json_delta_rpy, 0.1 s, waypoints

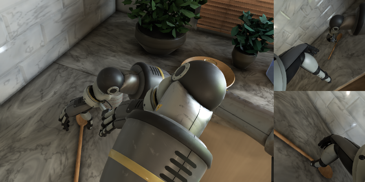R 801 -121 69, 3 1 -100, 88 47 3, 54, tips 13 6 105, 17 73 106, 3 73 105, -11 73 102, -23 73 92. L 586 -27 267, 0 0 -100, -100 0 0, 81, tips 13 10 103, 18 -89 104, 3 -89 105, -11 -90 102, -24 -88 86. Camera 478 251 657, 26 -69 -67, -92 -40 5

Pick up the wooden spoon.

{"right": {"position": {"x": -0.8, "y": -2.1, "z": -43.7}, "rotation": {"roll": 0.3, "pitch": 0.0, "yaw": -0.1}, "grip": 0.51, "thumb": {"thumb_x": 0.1, "thumb_y": 6.4, "thumb_z": 0.0}, "index": {"index_x": 0.0, "index_y": -7.3, "index_z": 0.0}, "middle": {"middle_x": 0.0, "middle_y": -8.5, "middle_z": 0.0}, "ring": {"ring_x": 0.0, "ring_y": -8.2, "ring_z": 0.0}, "little": {"little_x": -0.3, "little_y": -1.6, "little_z": -0.8}}, "left": {"position": {"x": -0.1, "y": -0.2, "z": 0.0}}}
